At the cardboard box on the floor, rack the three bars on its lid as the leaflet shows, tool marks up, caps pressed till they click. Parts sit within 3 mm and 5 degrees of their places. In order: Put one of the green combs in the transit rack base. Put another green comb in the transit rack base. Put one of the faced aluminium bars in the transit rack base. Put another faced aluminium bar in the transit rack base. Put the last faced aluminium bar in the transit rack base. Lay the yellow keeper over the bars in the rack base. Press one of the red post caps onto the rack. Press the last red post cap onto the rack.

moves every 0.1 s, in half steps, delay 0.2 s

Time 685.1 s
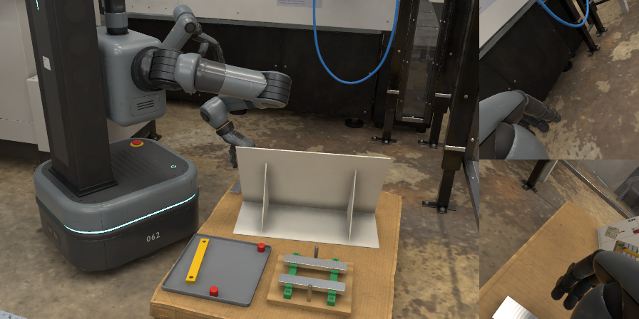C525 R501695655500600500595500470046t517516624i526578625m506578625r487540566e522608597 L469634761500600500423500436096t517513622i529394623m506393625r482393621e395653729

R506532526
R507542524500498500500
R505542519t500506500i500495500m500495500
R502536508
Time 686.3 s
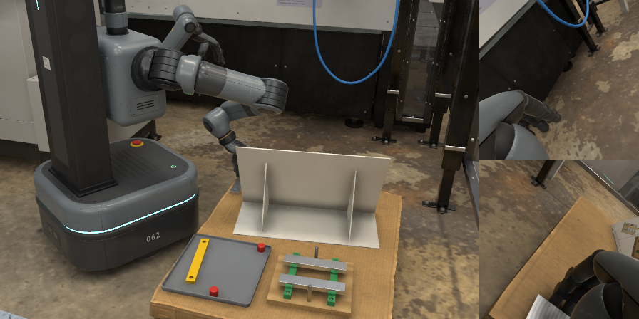C525 R503706661500600500596500471030t516521624i525566625m506568625r487540566e520615603 L469634761500600500423500436096t517513622i529394623m506393625r482393621e395653729

Rt504533489i499486495m500485494r500500497
R501490498t504535488i499485495m500485494r500500497
R501468498i499485495m500484494r500500497
R511440492499506502500i499484495r500500497
R533424477495516504500r500500497
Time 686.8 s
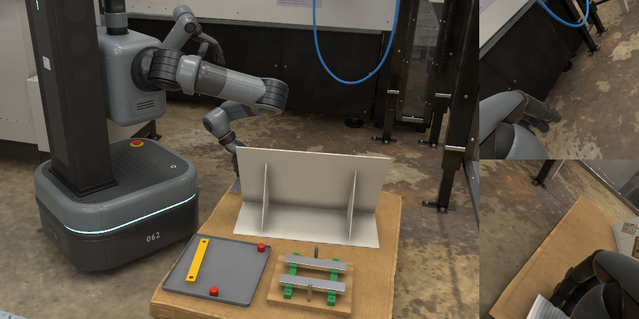C525 R503705661500600500596500471026t516524623i525566624m506566624r487540563e521613603 L469634761500600500423500436096t517513622i529394623m506393625r482393621e395653729

R548416463494522506500r500500497
R551414458494522506500
R550414455494522506500r500501498
R550416452495524504500
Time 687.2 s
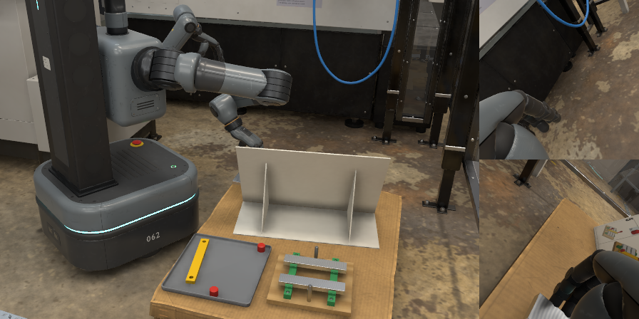C525 R510689655496600498591502459026t516524623i525566624m506566625r487540559e522601592 L469634761500600500423500436096t517513622i529394623m506393625r482393621e395653729

R550416452497524505500
R549416449497524505500r500501499
R548418447497524505500
R547420444498522503500
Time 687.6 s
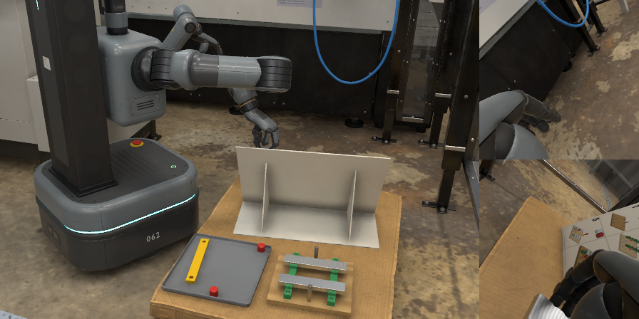C525 R521670645492600496583505444026t516524623i525566624m506566625r487541558e518588577 L469634761500600500423500436096t517513622i529394623m506393625r482393621e395653729

R546420443500522504500
R543422439500524504500
R543424435501524503500
R542428432501522503500
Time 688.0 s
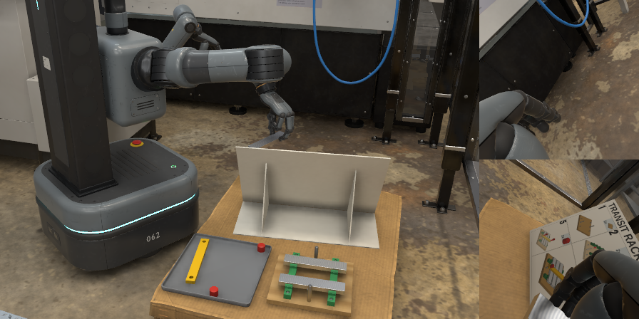C525 R532653632488599498571507430026t516524623i525566624m506567625r487542557e510579564 L469634761500600500423500436096t517513622i529394623m506393625r482393621e395653729

R540430428501522503500
R539432426503524504500
R538438420503524502500
R536446415503522502500
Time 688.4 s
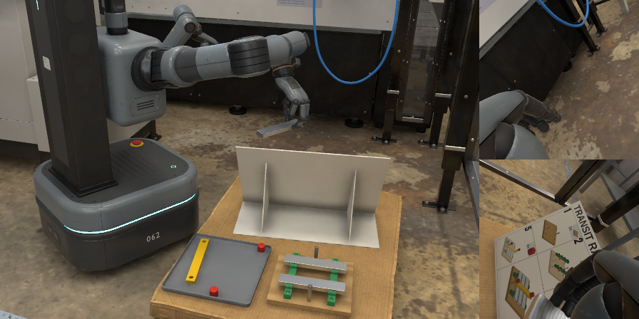C525 R541637617486599501558509419026t516524623i525566624m506567625r487542557e500573554 L469634761500600500423500436096t517513622i529394623m506393625r482393621e395653729

R535454409502522501500
R535462405502524501500
R532472401502524501500
R530484397500524500500e464496478
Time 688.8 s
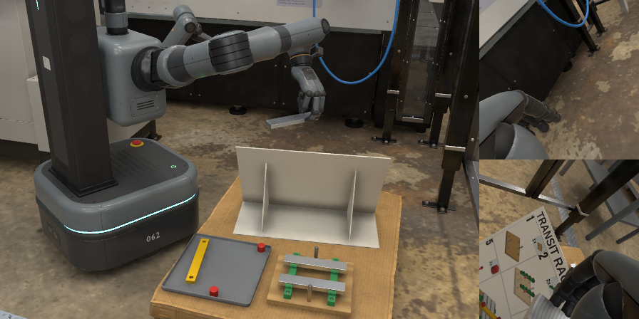C525 R549626598486599506543512410026t516524623i525566624m506567625r487542557e489569546 L469634761500600500423500436096t517513622i529394623m506393625r482393621e395653729

R530496397499522497500e470500481
R530506397499522497500
R527516398498522499500
R525526402498522499500
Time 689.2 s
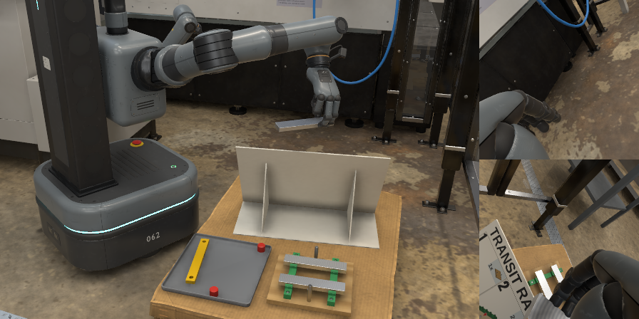C525 R556624576488599510526513404026t516524623i525566624m506567625r487542557e482568542 L469634761500600500423500436096t517513622i529394623m506393625r482393621e395653729

R523538405498522499500
R523552410498520499500
R521562418497518501500
R520570424496516500500
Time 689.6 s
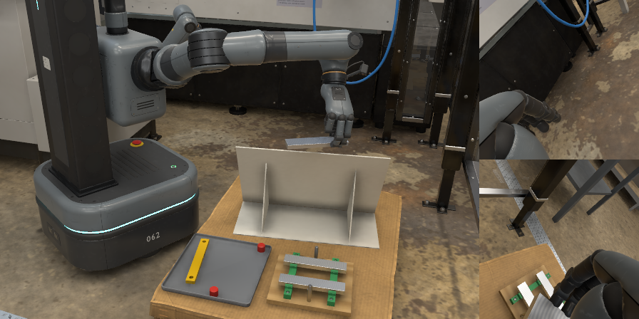C525 R562631554490599511510512401026t516524623i525566624m506567625r487542557e481568542 L469634761500600500423500436096t517513622i529394623m506393625r482393621e395653729

R517576429496514500500
R515580433497514498500
R513582436495514497500
R511584440495514497500
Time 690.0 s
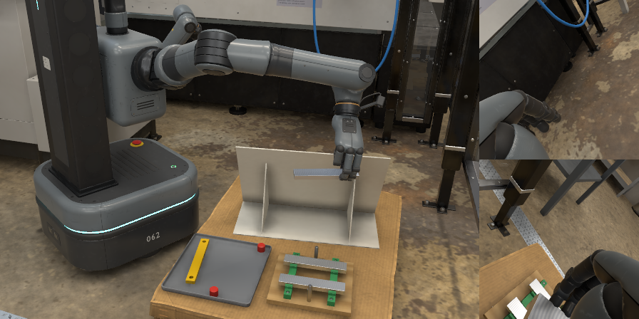C525 R566647537491599510498510401026t516524623i525566624m506567625r487542557e487570544 L469634761500600500423500436096t517513622i529394623m506393625r482393621e395653729

R509586443493514496500
R508588445491512495500
R507588447491512495500
R504588447490510492500
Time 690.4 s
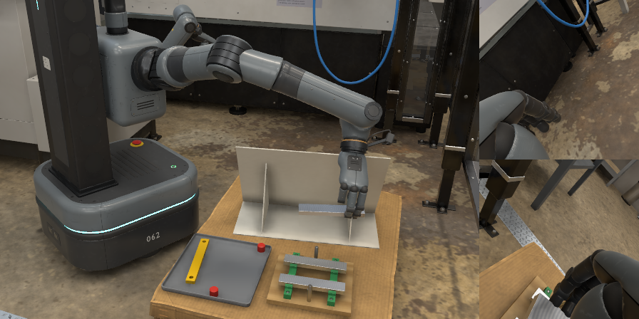C525 R568666524494600507487506401026t516524623i525566624m506567625r487542557e496577548 L469634761500600500423500436096t517513622i529394623m506393625r482393621e395653729

R500578454490508492500
R501562466492506493500
R500538479496504495500
R499516490
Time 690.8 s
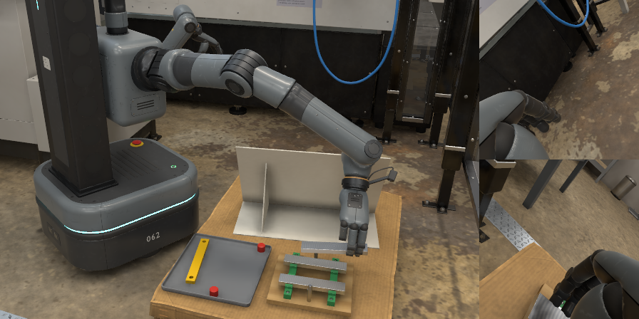C525 R569684512498600501480501402026t516524623i525566624m506567625r487542557e503587552 L469634761500600500423500436096t517513622i529394623m506393625r482393621e395653729

hold
hold
hold
R504510500501502507500
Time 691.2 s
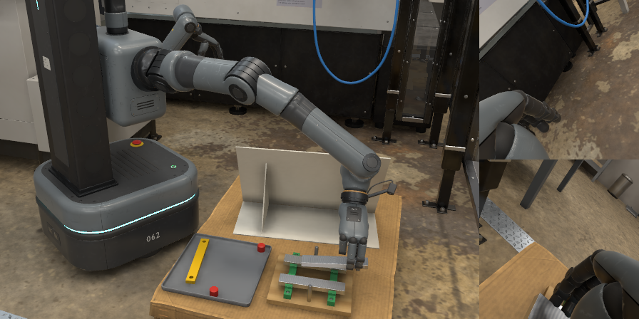C525 R569688510500600500479500402026t516524623i525566624m506567625r487542557e503588552 L469634761500600500423500436096t517513622i529394623m506393625r482393621e395653729

R508524498504502514500e528546525
R507534499504502514500t506533488m500483492r500501499e526550528
R507530499501502510500
R501526498
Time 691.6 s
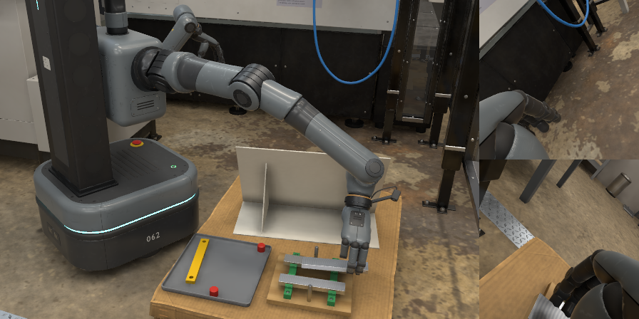C525 R570693510493600502477500403026t516524623i525566624m506566625r486542557e507596556 L469634761500600500423500436096t517513622i529394623m506393625r482393621e395653729

R500524500
R500520500
R501518498
R500510500
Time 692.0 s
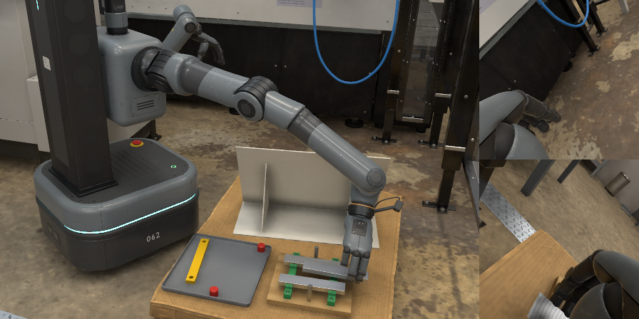C525 R570699510490599502477499403026t518524623i525566625m506566625r486543556e509603559 L469634761500600500423500436096t517513622i529394623m506393625r482393621e395653729

R500504500
Rt503533488m500485494
hold
R500500500500498500500
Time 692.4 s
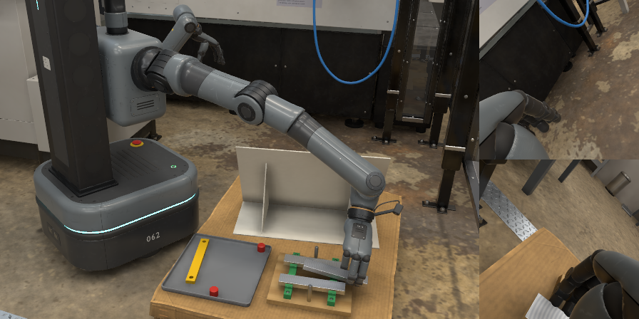C525 R570700510490599502477500403026t518524623i525566625m506566624r486543556e509605559 L469634761500600500423500436096t517513622i529394623m506393625r482393621e395653729

R500500500500496500500
R500498500500494500500
R499498497500494500500
R499498497501494498500
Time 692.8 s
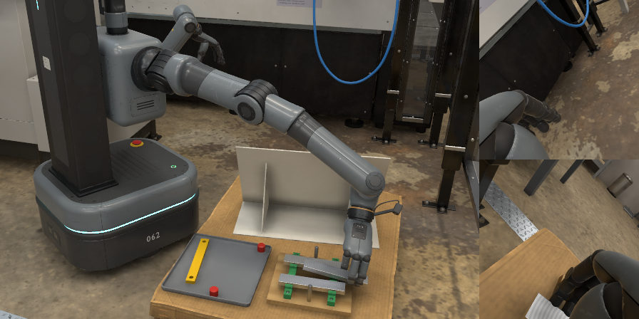C525 R570700510490599502479500402026t518524623i525566625m506566624r486543556e509603559 L469634761500600500423500436096t517513622i529394623m506393625r482393621e395653729

R499500497498496495500t502533488
R498500499498498492500
R498500499497500489500
R498500499497500489500
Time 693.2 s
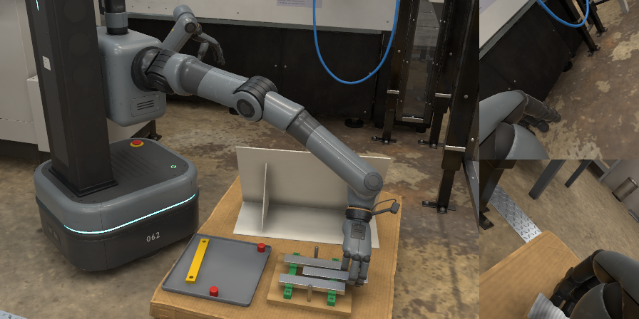C525 R570700510493600501482500402026t517524623i525566625m506566625r486543556e508600557 L469634761500600500423500436096t517513622i529394623m506393625r482393621e395653729

R498498499498500492500
R497500501499500493500
R497500501498500492500
R497502501498500492500
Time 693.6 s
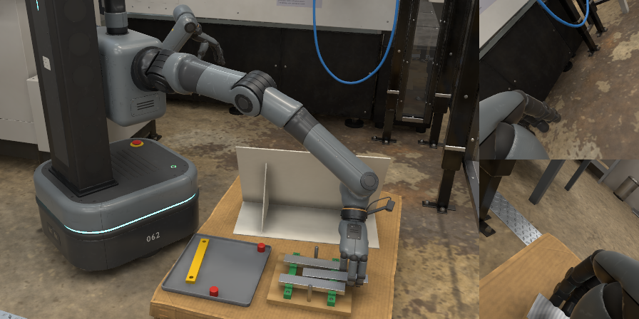C525 R570700510501600500482500402026t517524623i525566625m506566625r486543556e507597556 L469634761500600500423500436096t517513622i529394623m506393625r482393621e395653729

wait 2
R500500500
hold
R500502500t502526492i499487496m500488495
Rt500509498i500496499m500496499
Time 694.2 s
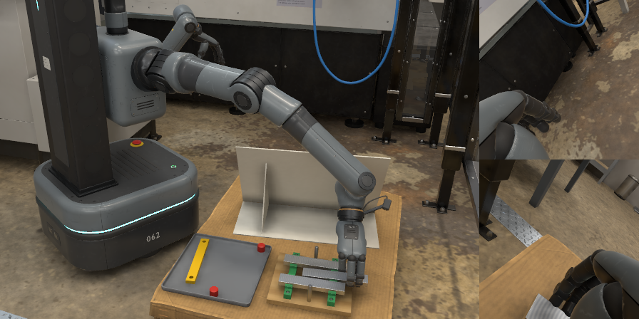C525 R570700510504600499482500402026t517524623i525566625m506566624r486543556e506595555 L469634761500600500423500436096t517513622i529394623m506393625r482393621e395653729

Rt500499500i500501500m500501500
Rt500499500i500501500m500501500
Rt500499500i500502500m500502500
Rt500499500i500502500m500502500
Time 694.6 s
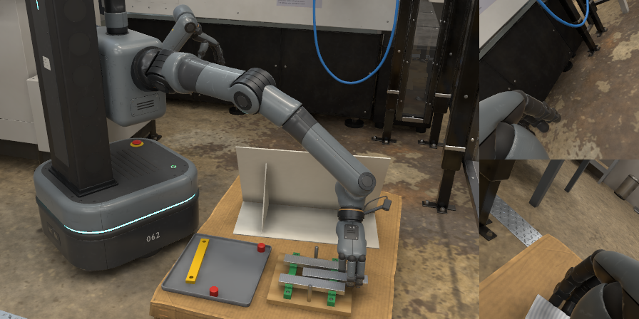C525 R570700510504600499482500402030t517522624i525568625m506567625r486543556e506596555 L469634761500600500423500436096t517513622i529394623m506393625r482393621e395653729

Rt500496500i501506500m500506500r500499502
Rm500505500r500499505
Rt500499500i500503500r500499505
Rt500501500r500499505
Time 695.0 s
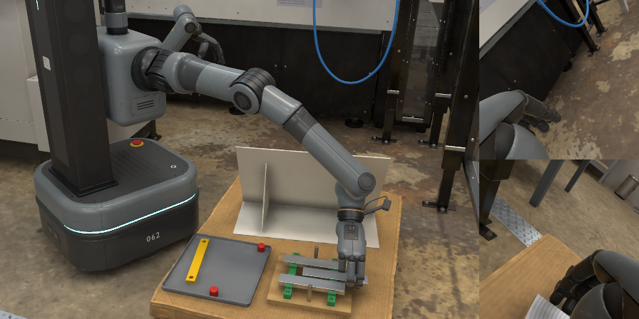C525 R570701510504600499482500402038t517518624i526573625m506573625r487542559e506596555 L469634761500600500423500436096t517513622i529394623m506393625r482393621e395653729

R503498499r500499505
R510500499501502503500t500501500r500499504
R519500499502502505500r500499503
R525502500502502505500
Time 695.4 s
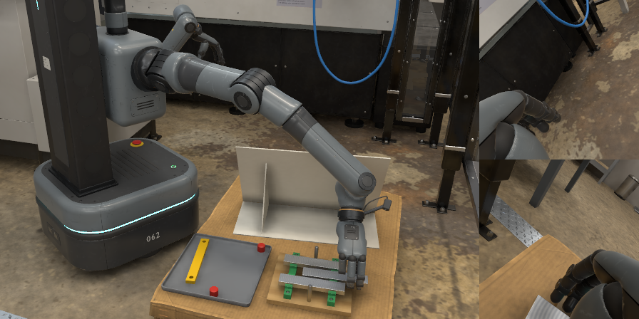C525 R571700509503600499481500402038t517519624i526574625m506574625r487541565e507597556 L469634761500600500423500436096t517513622i529394623m506393625r482393621e395653729

R523500499502504505500
R513500501501502503500
hold
hold
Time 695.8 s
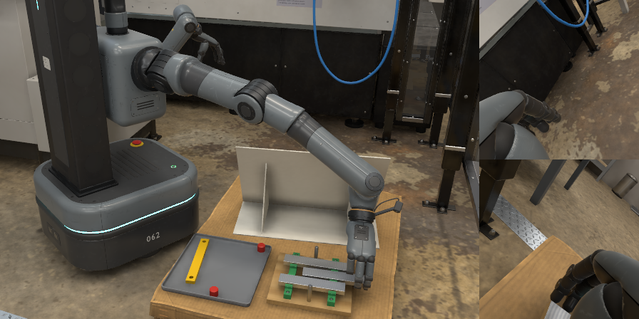C525 R575701509499600500480500402038t517519624i526574625m506574625r487540566e509604559 L469634761500600500423500436096t517513622i529394623m506393625r482393621e395653729

Rt500503500i500497500m500497500
Rt500505500i499494500m500495500
Rt500505500m500495500
Rt500504500i499494500m500495500
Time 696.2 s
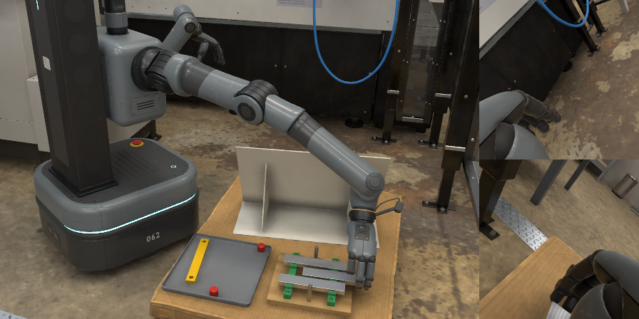C525 R575701509500600500480500402033t517522624i526571625m506571625r487540566e509604559 L469634761500600500423500436096t517513622i529394623m506393625r482393621e395653729

Rt500505499i500497499m500497499
Rt501518496i499491498m500492497r500501498
Rt503530490i499486495m500487494r500500497
Rt504533488i499484495m500485494r500500497
Rt504533488i499482495m500483494r500500497
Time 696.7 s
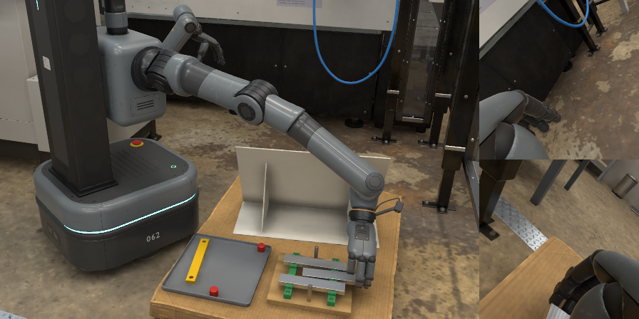C525 R575701509500600500480500402027t516524624i525568625m506569625r487541565e509604559 L469634761500600500423500436096t517513622i529394623m506393625r482393621e395653729

Rr500500497
Rr500500497
Rr500500497
hold
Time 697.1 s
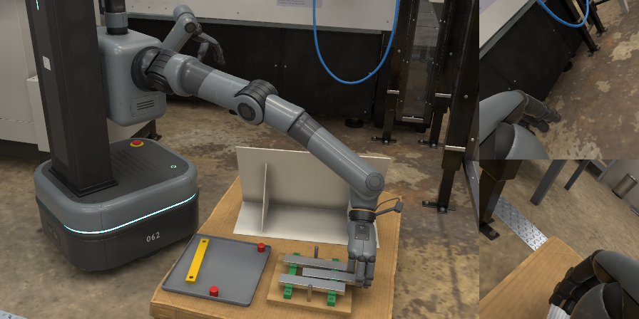C525 R575701509500600500480500402026t516525624i525567625m506568625r487540561e509604559 L469634761500600500423500436096t517513622i529394623m506393625r482393621e395653729

Ri499483494r500501498
R498502499501500503500
R498504499502502508500
R498504499501502510500t505533487r500501498
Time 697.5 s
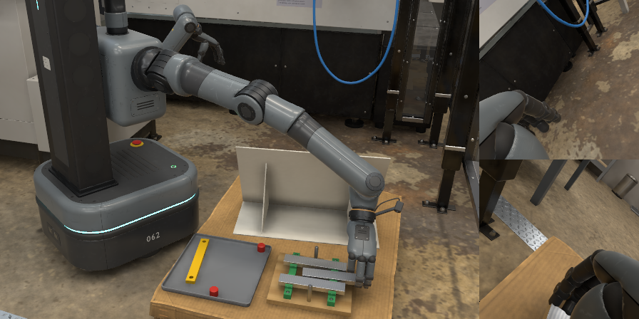C525 R575701509500600500480500402026t516525624i525567625m506568625r487541558e509605559 L469634761500600500423500436096t517513622i529394623m506393625r482393621e395653729

R498504499501500510500
R497502498502500508500
R496504500502502508500
R487502502
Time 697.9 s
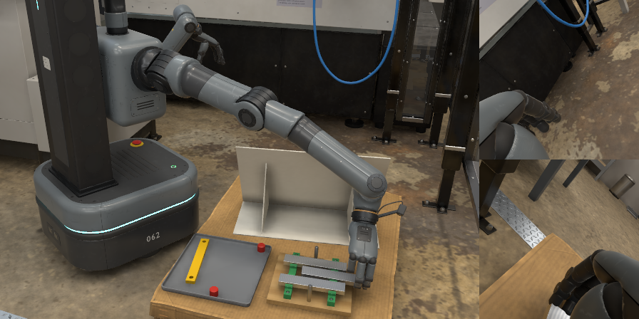C525 R574701509493600501479500402026t517525623i525567625m506568625r487542556e509611561 L469634761500600500423500436096t517513622i529394623m506393625r482393621e395653729

R479500504
R483496502500500500500
hold
hold
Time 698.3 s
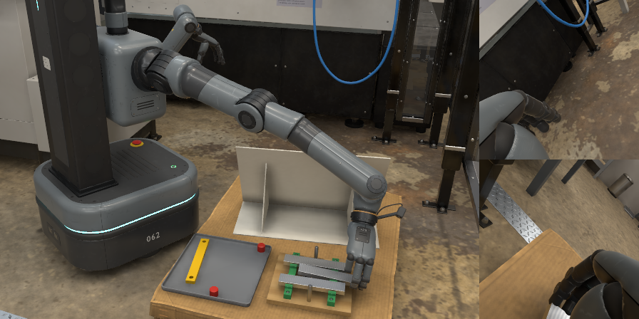C525 R571702509490599502478499402026t517525623i525567625m506568625r486542556e509607560 L469634761500600500423500436096t517513622i529394623m506393625r482393621e395653729

hold
hold
R497500501500502500500
R495500502
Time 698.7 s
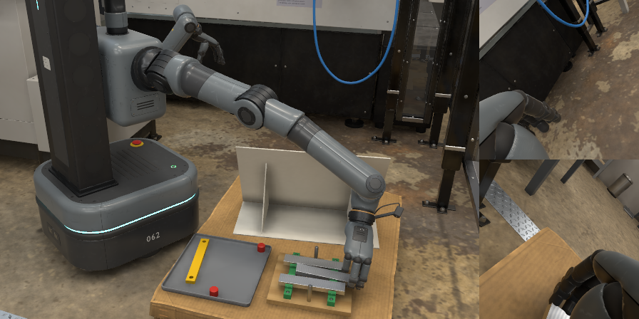C525 R571702509490599502478499402026t517525623i525567625m506568625r486542556e509607560 L469634761500600500423500436096t517513622i529394623m506393625r482393621e395653729

R495500502501502498500
R496498500498502495500
R496496500499500490500
R496496500498500487500
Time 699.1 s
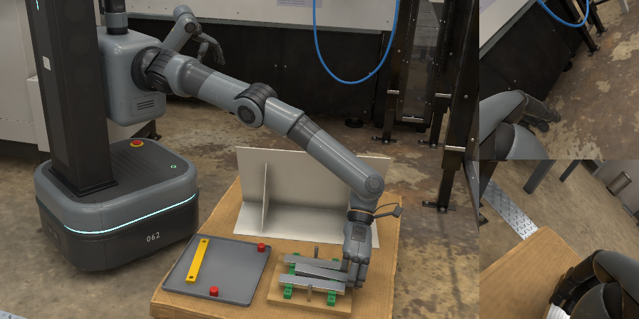C525 R570701510492600501477499403026t517525623i525567625m506568625r486542556e509605559 L469634761500600500423500436096t517513622i529394623m506393625r482393621e395653729

R498498499497500489500
R498500499498500495500
R498500499499500497500
R500500500
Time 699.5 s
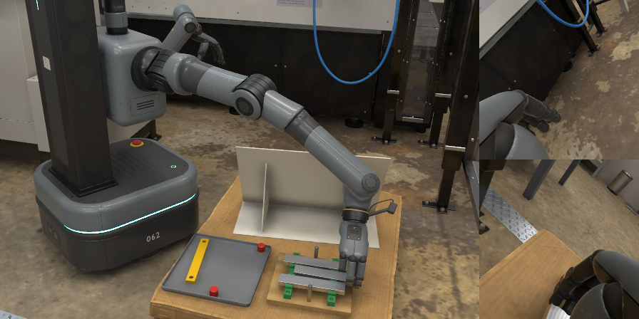C525 R569701510499600500477500403026t517525623i525567625m506568625r486542556e507599557 L469634761500600500423500436096t517513622i529394623m506393625r482393621e395653729

hold
Rt502525492i499487496m500488495r500501500
R500500500t501509498i500495499m500496499r500501500
Rt500499500i500501500m500501500r500499500
Rt500499500i500501500m500501500r500499500
Rt500499500i500502500m500502500
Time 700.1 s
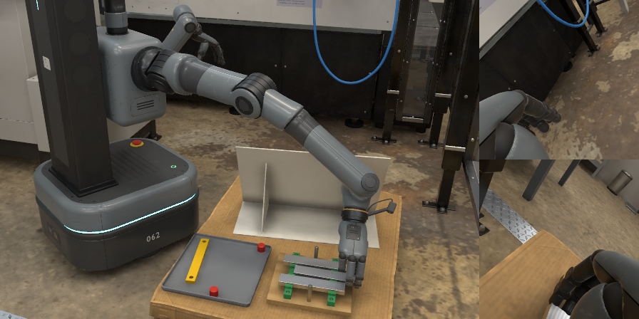C525 R569701509499600500477500403029t517523624i525568625m506568625r486543556e507599557 L469634761500600500423500436096t517513622i529394623m506393625r482393621e395653729

Rt500499500i500502500m500502500
Rt500495500i501505500m500505500r500500502
Rt500495500i500505500m500505500r500499505
Rt500497500r500500506
Rr500499506
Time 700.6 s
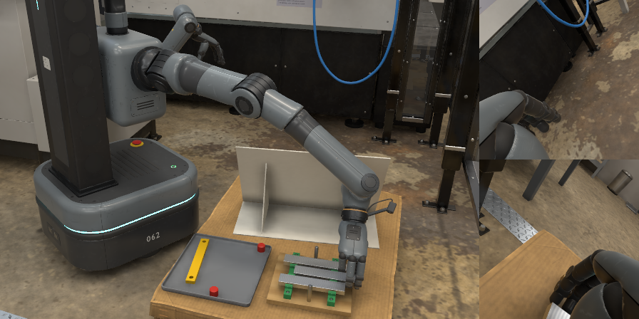C525 R569701510499600500477500403037t517520624i526573625m506573625r487542557e507599557 L469634761500600500423500436096t517513622i529394623m506393625r482393621e395653729

R503498499r500499505
R517498498t500501500r500499504
R534498496
R540498502
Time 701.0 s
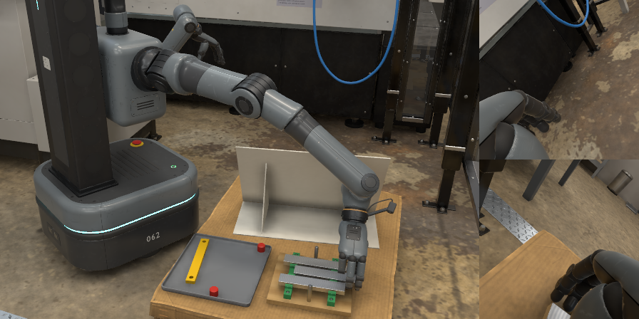C525 R570700509499600500477500403041t517518624i526575625m506575625r487540565e508601557 L469634761500600500423500436096t517513622i529394623m506393625r482393621e395653729

R538498510501500498500
R524498523
R507500533
R490500526
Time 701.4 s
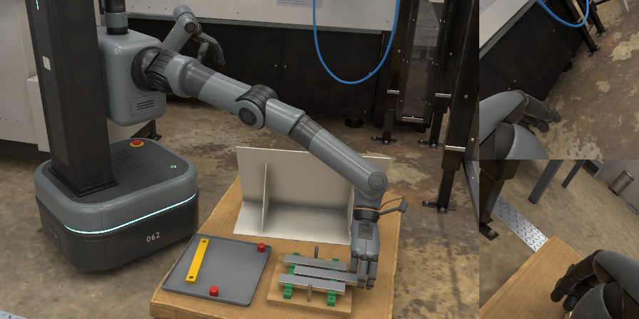C525 R578700511500600500477500403040t517519624i526575625m506575625r487540567e510609562 L469634761500600500423500436096t517513622i529394623m506393625r482393621e395653729

R479502513
R471502507
R471500507m500499500
R474498506m500499499
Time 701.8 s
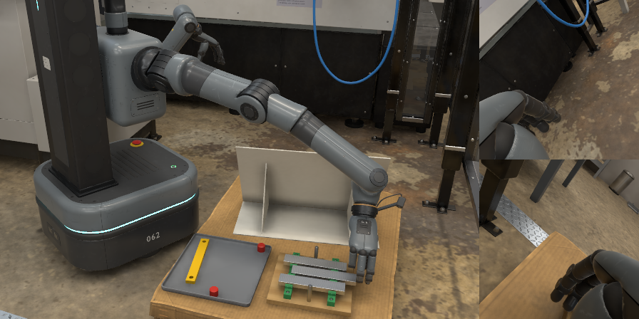C525 R576701515500600500477500403040t517519624i526575625m506575625r487540567e509601560 L469634761500600500423500436096t517513622i529394623m506393625r482393621e395653729

R479500504
R487500502
hold
hold
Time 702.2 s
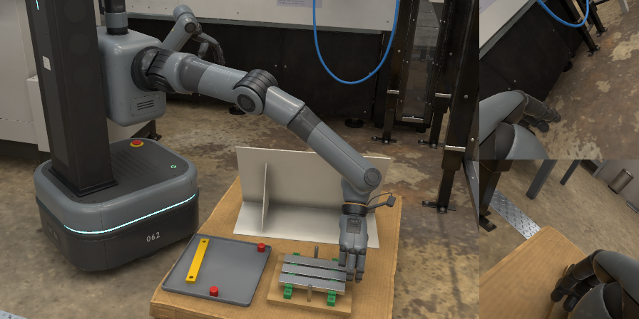C525 R570700517500600500477500403040t517519624i526575625m506575624r487540567e508596557 L469634761500600500423500436096t517513622i529394623m506393625r482393621e395653729

hold
R511482497500502500500m500500501
R518462492500508500500
R503438490500528500500
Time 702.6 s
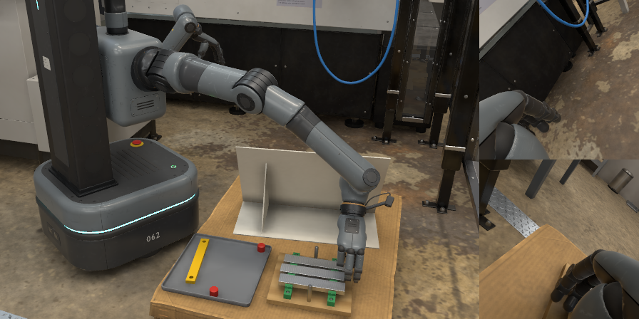C525 R571699516500600500476500403040t517519624i526575625m506575624r487540567e508596557 L469634761500600500423500436096t517513622i529394623m506393625r482393621e395653729

R481424489500550500500
R462424490500560500500
R450438491500562500500
R443456491500562500500
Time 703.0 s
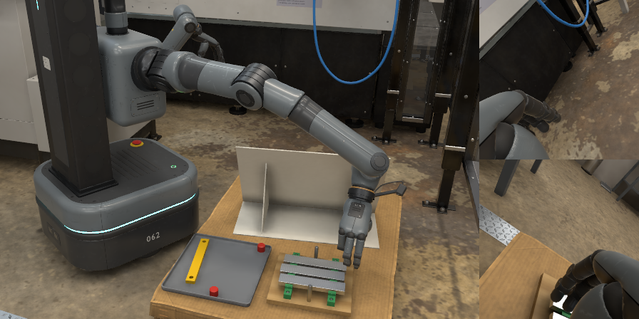C525 R568684514500600500447500415040t517519624i526575625m506575625r487540567e507591556 L469634761500600500423500436096t517513622i529394623m506393625r482393621e395653729

R442470493502560501500
R451484493502550501500
R463492496502536501500
R480496498499520502500
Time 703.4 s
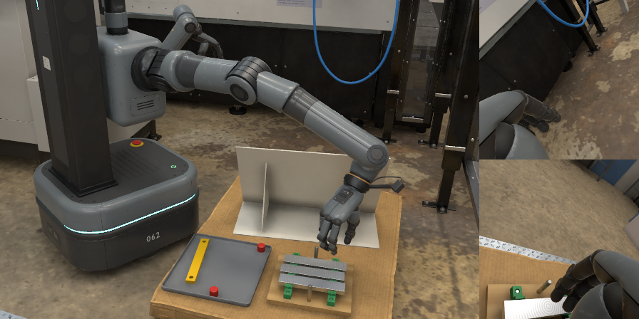C525 R557677512501600500417500445040t517519624i526575625m506575625r487540567e503588552 L469634761500600500423500436096t517513622i529394623m506393625r482393621e395653729

hold
hold
R498500499
hold
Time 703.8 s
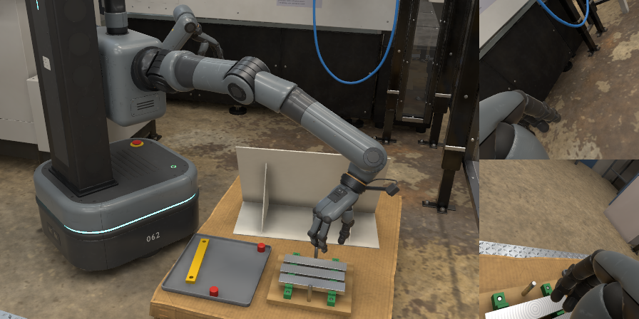C525 R554677512500600499412500452040t517519624i526575625m506575625r487540567e503588552 L469634761500600500423500436096t517513622i529394623m506393625r482393621e395653729

B499500499
B490500493
B476500482
B464501471
L501498498 B461501468
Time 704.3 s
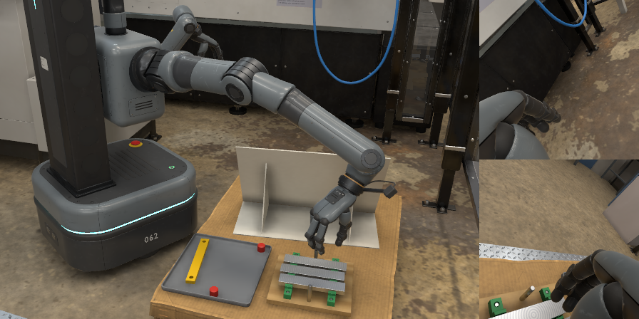C525 R548677506499600499411499454040t517519624i526575625m506574625r487540567e498588547 L468634757499600500422499438096t517513622i529394623m506393625r482393621e393653726

R499500497 B468501475
B484500489
R503500504 L499502502 B496500499
hold
